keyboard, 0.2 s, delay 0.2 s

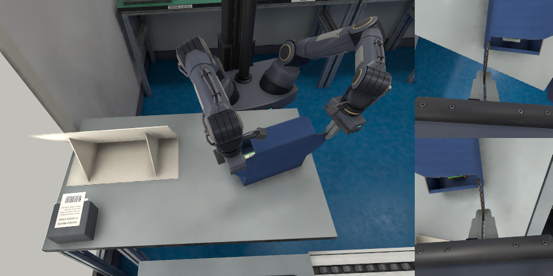R 56 706 406, 15 98 9, 31 4 -95, 2. L 369 708 520, -17 98 -2, -37 -4 93, 2. Base. Camera 891, -3 81 59, 100 4 0

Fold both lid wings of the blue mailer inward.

R> a1 f1 w15 k1 e12 L> a9 f1 w12 k1 q12 l1
